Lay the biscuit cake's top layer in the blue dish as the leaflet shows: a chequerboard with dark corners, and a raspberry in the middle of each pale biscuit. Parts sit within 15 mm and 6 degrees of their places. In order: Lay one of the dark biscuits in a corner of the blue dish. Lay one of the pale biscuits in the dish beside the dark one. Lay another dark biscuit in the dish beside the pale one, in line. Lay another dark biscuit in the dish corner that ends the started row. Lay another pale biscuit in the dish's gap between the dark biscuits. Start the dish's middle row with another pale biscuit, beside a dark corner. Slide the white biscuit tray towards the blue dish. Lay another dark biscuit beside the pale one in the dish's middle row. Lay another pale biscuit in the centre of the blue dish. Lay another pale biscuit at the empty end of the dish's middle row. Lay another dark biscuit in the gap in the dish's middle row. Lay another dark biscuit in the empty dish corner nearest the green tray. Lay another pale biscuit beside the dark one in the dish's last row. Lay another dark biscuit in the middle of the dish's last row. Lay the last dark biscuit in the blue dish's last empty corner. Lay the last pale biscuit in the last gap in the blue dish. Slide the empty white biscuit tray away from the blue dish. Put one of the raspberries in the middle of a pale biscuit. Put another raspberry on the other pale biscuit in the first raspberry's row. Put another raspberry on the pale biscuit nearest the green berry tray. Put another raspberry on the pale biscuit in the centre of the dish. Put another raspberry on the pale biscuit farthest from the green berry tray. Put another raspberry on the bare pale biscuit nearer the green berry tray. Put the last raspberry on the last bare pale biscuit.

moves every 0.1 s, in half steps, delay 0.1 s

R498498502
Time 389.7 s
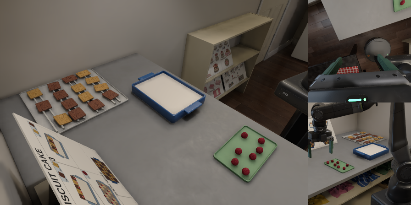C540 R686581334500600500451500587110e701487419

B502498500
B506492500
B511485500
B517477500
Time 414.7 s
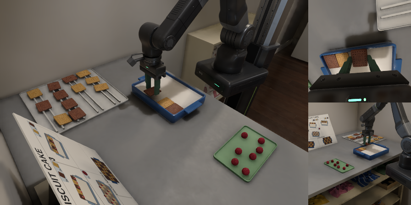C540 R508631420505600494436507576047e560502449

hold
hold
hold
hold
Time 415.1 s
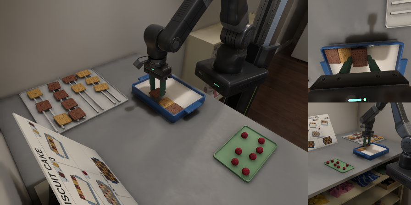C540 R510632420506600494434508575047e560502449

hold
R502510500
R502520500498500500500
R502522500
R502518502
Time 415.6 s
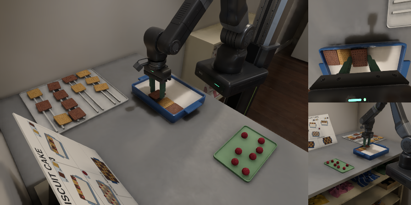C540 R510636420506600494434508575047e558503447

hold
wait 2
R502500502500500500506
hold
hold
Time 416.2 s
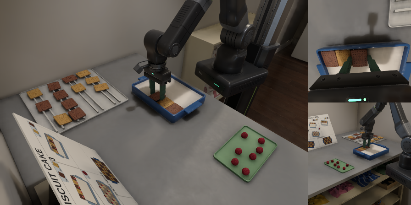C540 R510637420505600494434508575047e557504447

hold
hold
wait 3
R500480500
R490462497500500500513
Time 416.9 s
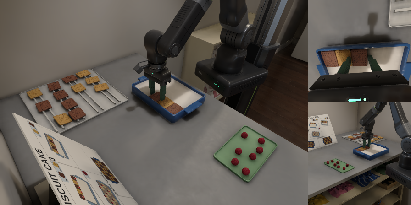C540 R510637420506600494434508575053e558503447

R454456487498500502500
R414466476499500506500
R388482470499500508500
R382492467499498508500
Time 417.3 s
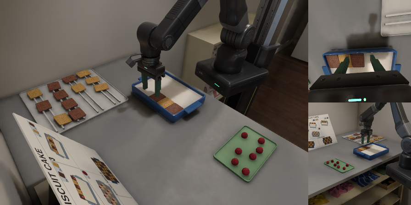C540 R500629417504600493434507574066e556504448

R382500465499498508500
R382504465497500508500
R384508467497500508500
R384510467497500508500
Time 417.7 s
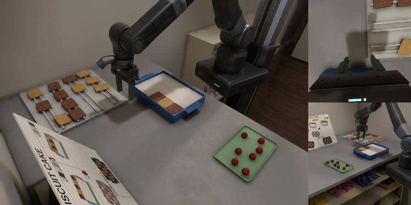C540 R471629408498600492433504574066e540518442

R382512465497500508500
R382516467499500508500
R388520468499500508500
R396522469497500507500
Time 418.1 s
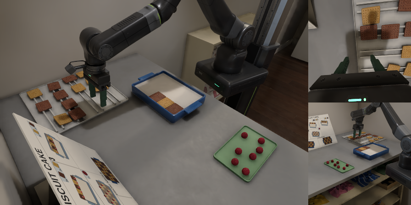C540 R446632400493599492432501574066e526537437

R422520477
R452516487499500504500
R479506493
hold
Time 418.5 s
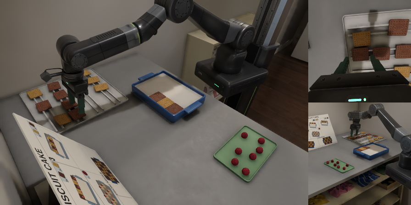C540 R431637396490599491432500574066e520551435

hold
hold
R502514500
R502528500
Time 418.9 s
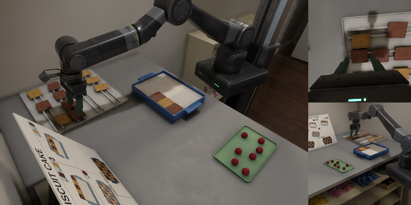C540 R431637396490599490432500574066e519552434

R502532500
R502522502
R504510501
R502504502
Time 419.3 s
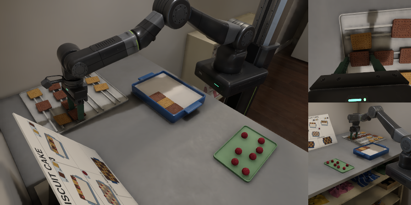C540 R431643396490599490432500574066e519554434

hold
R502498502500498500491
R502498502
R502498502500500500500
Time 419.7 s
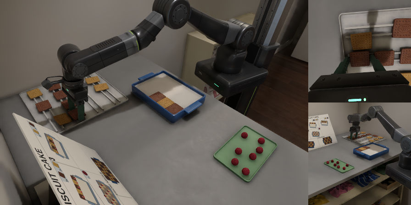C540 R431643396490599490432500573066e519554434

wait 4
R502498500500500500497
hold
hold
hold
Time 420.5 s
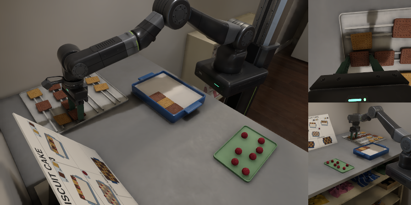C540 R431643396490599491432500573059e519554434

R507478505500504500500
R516458512500510500500
R547444533498534498500
R581446555493562497500
R601452570492580497500
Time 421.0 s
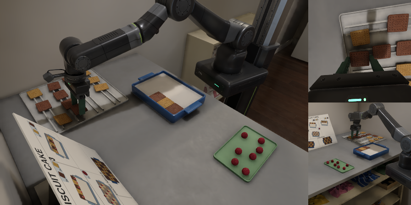C540 R435637399489599491441501581059e522544436

R608468575491588495500
R610482577491590495500
R612488577492590497500
R613494578492588499500
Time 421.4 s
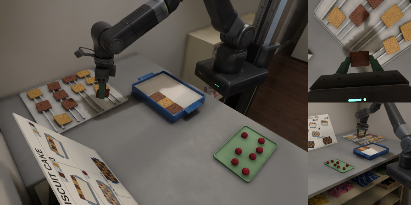C540 R460629417485599492508509599059e541514448

R613498578494584501500
R608504577494576501500
R602510572494566503500
R577512555496544503500
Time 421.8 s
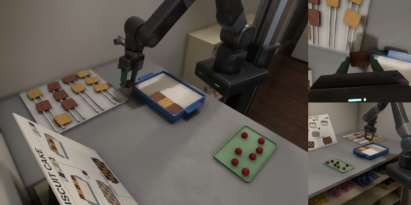C540 R484629433481598497562515577059e555502455

R549510533500522500500
R522508515
hold
R502498502500500500500
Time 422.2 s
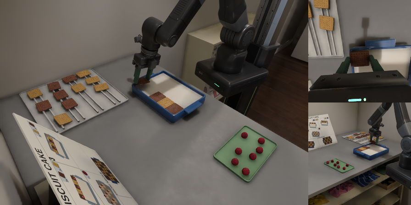C540 R493631439480598499573516566059e557500456

hold
R502500502
R502510500
R502520498
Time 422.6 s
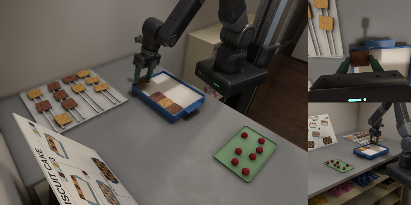C540 R493631439480598499573516566059e557500456

R502522498
R502518500
hold
hold
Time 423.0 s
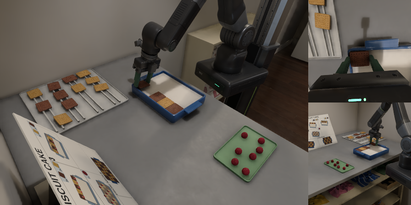C540 R493636439480598499573516566059e555502454

hold
R502500502500500500506
hold
hold
hold
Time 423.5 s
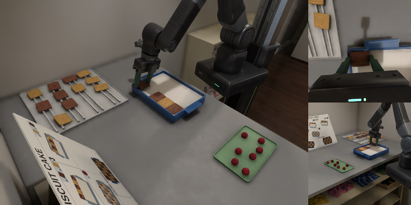C540 R493636439480598499573516566059e554502454

hold
hold
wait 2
R498478500
R488460500500500500495
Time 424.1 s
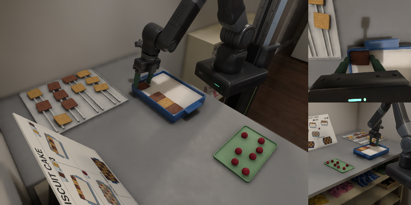C540 R493636439480598499573516566065e554502454

R448458502499500496500
R405470502501500492500
R379486504500502488500
R373496502500502488500
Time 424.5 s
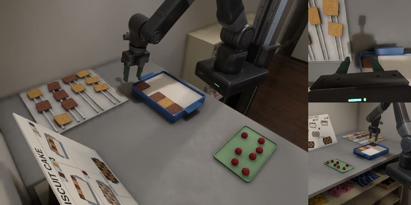C540 R475628439485599499574512566060e548505457

R371504503501500490500
R373510502501500490500
R373514502501502490500
R375518500501502490500
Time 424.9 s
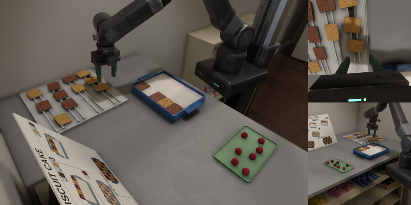C540 R447630439494600500576504565060e528523455

R379522502499500492500
R387524502499500494500
R415520500
R445516498500500500500
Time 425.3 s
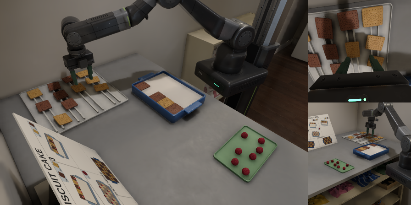C540 R424636440501600500576499565060e511548454

R473504498
R492500499
hold
hold
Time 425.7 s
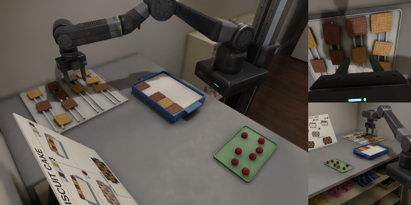C540 R420637439500600500576500565060e509554454

R504514497
R504528497
R504530497
R504520497
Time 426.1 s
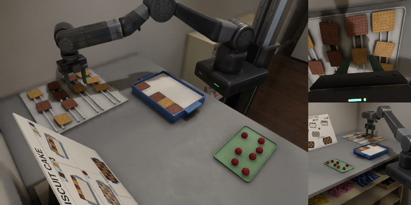C540 R420641439500600500576500565060e509555454

R504510499
R502504500
hold
hold
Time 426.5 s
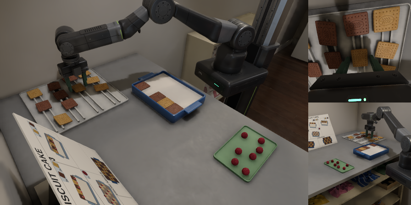C540 R420643439500600500576500565060e508557453

R504498501500500502485
hold
R502496500500500500500
hold
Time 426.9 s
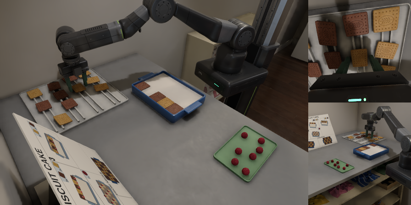C540 R421643439500600500576500565048e508556453

hold
hold
R502498500500500500497
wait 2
R508482499500498500500
R520464497500492500500
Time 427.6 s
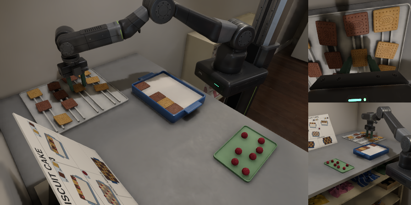C540 R421642439500600500575500566047e509555453

R554450494500470500500
R589452489500448500500
R611458486500434500500
R619470487500426500500
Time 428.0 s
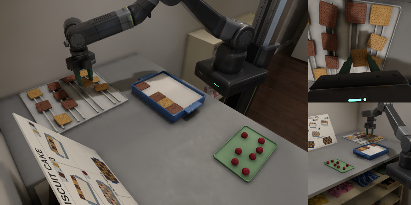C540 R437633437500600500549500587047e520534453

R621480486500424500500
R621486486502424498500
R623490484502424498500
R623494484500426498500
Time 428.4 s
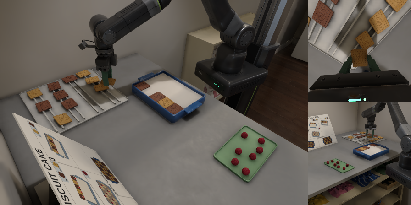C540 R460630434500600500502500600047e532520453

R623498486500428500500
R621502486502432500500
R617506487502440498500
R609510488500448498500
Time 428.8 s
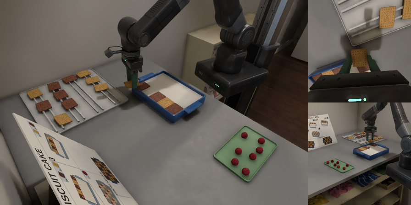C540 R489630430500600501447499585047e550506452

R582512492500466498500
R552510494500484500500
R524506497
hold
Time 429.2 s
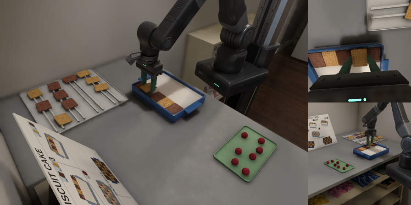C540 R501632429499600501434499575047e556502451

hold
hold
R504508501500500498500
R505516503
R503518504
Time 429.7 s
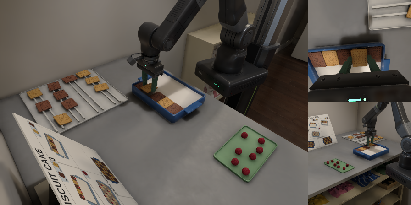C540 R502633429500600500434500575047e556503451

R502514502
hold
hold
hold
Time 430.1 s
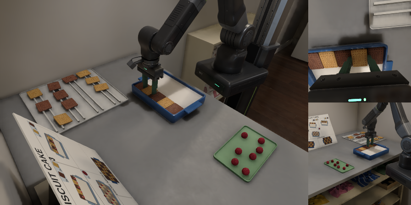C540 R502636429500600500434500575047e554504449

R500500502500500500506
hold
hold
hold
hold
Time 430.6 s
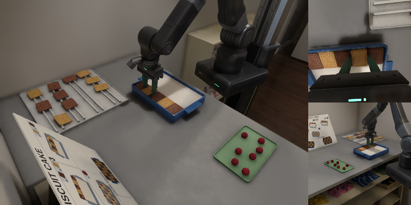C540 R502637429501600500434500575053e554504449

R502498500
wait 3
R496480499500500502500
R481464493498500502519
R444464474495498505500
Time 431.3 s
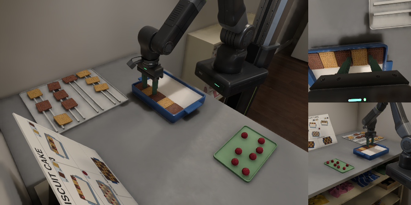C540 R501634429500600501434499575053e555503450

R406474455491498509500
R385486444490498512500
R380494443490498514500
R380500441490498514500
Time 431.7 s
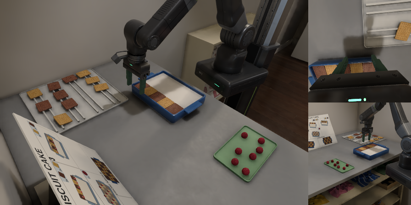C540 R484629420495600495433500574072e550508449

R380504441488498514500
R378508441488498514500
R378510443488498514500
R380514443488498514500
